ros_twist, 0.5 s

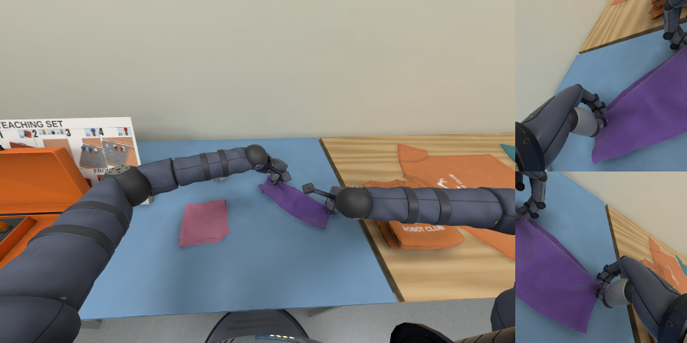R 436 -266 16, 1 -1 -100, 88 -47 1, 0, tips 16 42 122, 23 57 124, 6 56 124, -10 43 56, -22 42 51. L 567 -103 16, 1 -2 -100, -71 71 -2, 1, tips 16 -41 123, 23 -56 124, 6 -57 124, -10 -43 56, -22 -42 51. Base. Head -3 46. Camera 130 -4 532, 70 -4 -72, -5 -100 0

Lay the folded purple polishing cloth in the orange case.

right_twist: {linear: {x: 0.000, y: 0.000, z: 0.071}, angular: {x: 0.00, y: 0.00, z: 0.00}}
right_gripper: {position: 0.000}
right_thumb: {thumb_x: 0.000, thumb_y: 0.004, thumb_z: -0.001}
right_index: {index_x: 0.002, index_y: -0.003, index_z: -0.002}
right_middle: {middle_x: 0.000, middle_y: 0.000, middle_z: 0.000}
right_ring: {ring_x: 0.000, ring_y: 0.000, ring_z: 0.000}
right_little: {little_x: 0.000, little_y: 0.000, little_z: 0.000}
left_twist: {linear: {x: 0.001, y: 0.001, z: 0.070}, angular: {x: 0.00, y: 0.00, z: 0.00}}
left_gripper: {position: 0.000}
left_thumb: {thumb_x: 0.000, thumb_y: 0.000, thumb_z: 0.000}
left_index: {index_x: 0.000, index_y: 0.000, index_z: 0.000}
left_middle: {middle_x: 0.000, middle_y: 0.000, middle_z: 0.000}
left_ring: {ring_x: 0.000, ring_y: 0.000, ring_z: 0.000}
left_little: {little_x: 0.000, little_y: 0.000, little_z: 0.000}
cmd_vel: {linear: {x: 0.000, y: 0.000}, angular: {z: 0.000}}
head: {pan: 0.00, tilt: 0.00}
